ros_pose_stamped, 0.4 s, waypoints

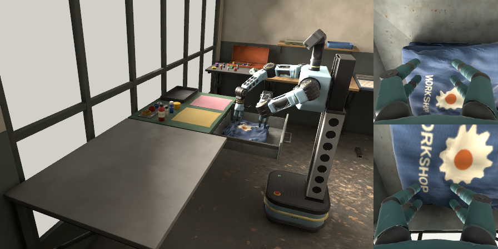R 504 -111 672, 0 0 -100, 4 100 0, 55, tips 18 -36 131, 19 35 131, -19 36 131, -19 -37 131. L 316 -97 671, 0 1 -100, 4 100 1, 59, tips 19 38 131, 19 -38 131, -19 -38 131, -19 38 131. Base. Camera 209 1934 1512, 30 -86 -40, -94 -34 3
right_pose: {position: {x: 0.5043, y: -0.1108, z: 0.6722}, orientation: {x: 0.021, y: 1.000, z: 0.001, w: 0.002}}
right_gripper: {position: 0.0548}
right_thumb: {thumb_x: 0.0184, thumb_y: -0.0358, thumb_z: 0.1309}
right_index: {index_x: 0.0186, index_y: 0.0352, index_z: 0.1309}
right_middle: {middle_x: -0.0186, middle_y: 0.0362, middle_z: 0.1309}
right_ring: {ring_x: -0.0186, ring_y: -0.0366, ring_z: 0.1309}
left_pose: {position: {x: 0.3156, y: -0.0970, z: 0.6709}, orientation: {x: -0.021, y: -1.000, z: -0.003, w: 0.001}}
left_gripper: {position: 0.0589}
left_thumb: {thumb_x: 0.0191, thumb_y: 0.0375, thumb_z: 0.1313}
left_index: {index_x: 0.0186, index_y: -0.0376, index_z: 0.1315}
left_middle: {middle_x: -0.0186, middle_y: -0.0379, middle_z: 0.1308}
left_ring: {ring_x: -0.0186, ring_y: 0.0382, ring_z: 0.1310}
base: {forward: 0.0000, left: 0.0000, turn_left: 0.000}

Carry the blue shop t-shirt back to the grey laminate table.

right_pose: {position: {x: 0.5116, y: -0.0958, z: 0.7036}, orientation: {x: 0.021, y: 1.000, z: -0.002, w: -0.001}}
right_gripper: {position: 0.0575}
right_thumb: {thumb_x: 0.0184, thumb_y: -0.0369, thumb_z: 0.1309}
right_index: {index_x: 0.0186, index_y: 0.0365, index_z: 0.1309}
right_middle: {middle_x: -0.0186, middle_y: 0.0365, middle_z: 0.1309}
right_ring: {ring_x: -0.0186, ring_y: -0.0368, ring_z: 0.1309}
left_pose: {position: {x: 0.3185, y: -0.0866, z: 0.7019}, orientation: {x: -0.021, y: -1.000, z: -0.003, w: 0.001}}
left_thumb: {thumb_x: 0.0190, thumb_y: 0.0381, thumb_z: 0.1319}
left_index: {index_x: 0.0186, index_y: -0.0373, index_z: 0.1306}
left_middle: {middle_x: -0.0186, middle_y: -0.0377, middle_z: 0.1315}
left_ring: {ring_x: -0.0186, ring_y: 0.0372, ring_z: 0.1310}
base: {forward: 0.0000, left: 0.0002, turn_left: 0.000}
